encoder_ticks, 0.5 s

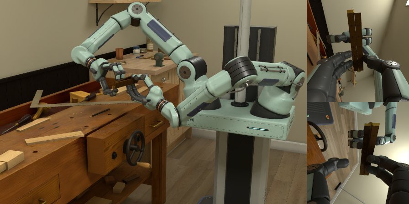R joints 103 27 56 101 -15 105 -162, 360 -466 1057, 24 88 -42, 11 41 91, 44, tips 0 -34 158, 15 33 160, -15 33 160. L joints -18 81 31 103 81 77 -26, 314 -416 1068, -23 -88 42, 11 41 91, 24, tips 0 24 176, 15 -24 178, -15 -23 178. Torso joints 492. Camera 1877 415 1455, -87 -41 -26, -42 91 0
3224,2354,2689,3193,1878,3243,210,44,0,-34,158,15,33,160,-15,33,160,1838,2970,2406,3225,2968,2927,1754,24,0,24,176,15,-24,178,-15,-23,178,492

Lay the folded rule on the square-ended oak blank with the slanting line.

3225,2314,2704,3221,1918,3229,220,44,0,-34,158,15,33,160,-15,33,160,1838,2970,2406,3225,2968,2927,1754,10,0,5,169,15,-8,173,-15,-8,173,492
